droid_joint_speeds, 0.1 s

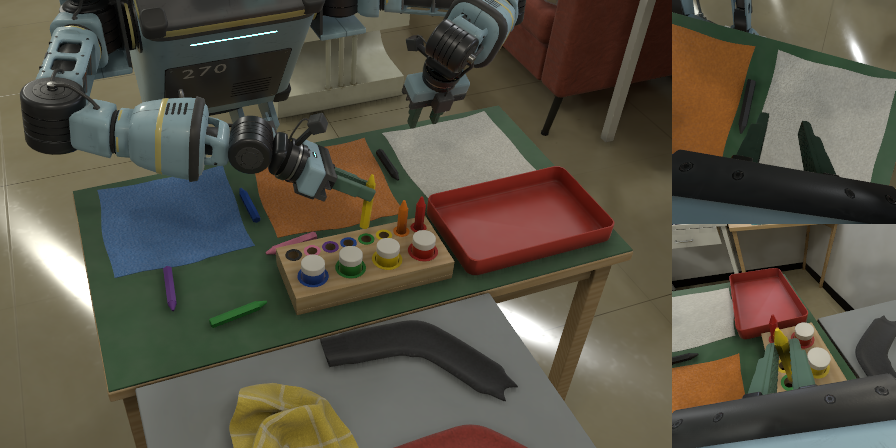R joints 129 21 -99 93 -85 20 -14, 592 109 905, 29 84 -46, 96 -22 20, 15. L joints 126 65 -82 118 111 -109 -124, 387 316 870, -34 0 -94, 0 100 -1, 37. Torso joints 281. Base. Camera 1518 -304 1731, -70 27 -67, 35 94 1

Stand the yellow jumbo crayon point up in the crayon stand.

[-0.10, -0.09, 0.07, 0.08, -1.67, -0.16, 2.13, 0.91, 0.04, -0.01, 0.02, 0.00, 0.04, -0.03, 0.03, 0.67, -0.016, 0.000, 0.000, 0.00]
